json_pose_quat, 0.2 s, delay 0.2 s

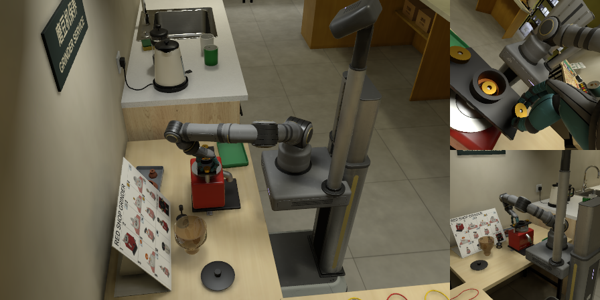R 413 72 216, 0 0 -100, -100 2 0, 24, tips 12 19 105, 20 56 106, 6 57 105. Base. Camera 433 1270 1252, -6 -78 -62, -100 8 -1
{"arm": {"position": [0.413, 0.072, 0.216], "rotation": [0.002, 0.699, -0.715, 0.001], "gripper": 0.024, "thumb": [0.012, 0.019, 0.105], "index": [0.020, 0.056, 0.106], "middle": [0.006, 0.057, 0.105]}, "base": [0.000, 0.000, 0.000]}

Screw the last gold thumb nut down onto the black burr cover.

{"arm": {"position": [0.413, 0.072, 0.231], "rotation": [0.000, 0.700, -0.715, 0.002], "gripper": 0.043, "thumb": [0.012, 0.012, 0.105], "index": [0.020, 0.067, 0.106], "middle": [0.006, 0.067, 0.105]}}
